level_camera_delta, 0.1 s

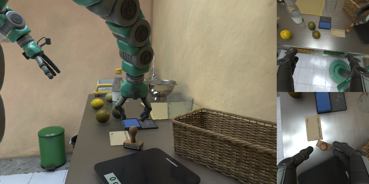R -17 223 686, -4 94 34, 99 1 11, 51, tips 0 -34 145, 12 34 147, -12 34 147. L -367 87 847, 56 82 15, 25 1 -97, 126, tips 0 75 145, 12 -74 147, -12 -74 147. Camera 350, 0 19 98, 100 -1 0

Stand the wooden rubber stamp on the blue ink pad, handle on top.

R500522500500500500491t500507499i500493499m500493499 L500500500
